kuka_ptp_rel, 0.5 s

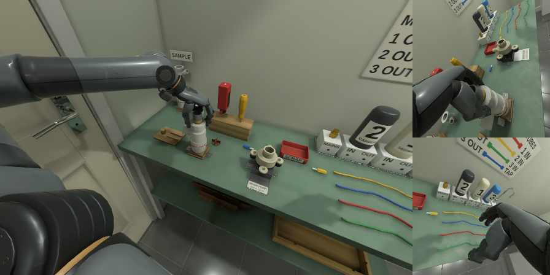R joints 94 100 -67 120 -97 89 -110, 480 -267 233, 0 0 -100, 87 -49 0, 74, tips 17 1 123, 28 92 125, 6 92 124, -13 40 67. L joints 119 108 -114 127 111 -48 -9, 506 288 152, 0 2 -100, -74 67 1, 46, tips 15 -15 124, 26 -77 124, 6 -78 124, -13 -41 58. Torso joints 520. Base. Camera 123 41 483, 66 37 -66, 49 -87 0

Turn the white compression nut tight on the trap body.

R: PTP_REL {A1 0.01, A2 0.09, A3 0.02, A4 0.07, A5 0.04, A6 -0.01, A7 0.00}
R: GRIP(73.7)
L: PTP_REL {A1 -9.90, A2 -18.61, A3 9.39, A4 -26.83, A5 32.31, A6 -29.17, A7 -66.51}
L: GRIP(31.3)
L: SET_thumb({thumb_x 1.6, thumb_y -0.6, thumb_z -1.0})
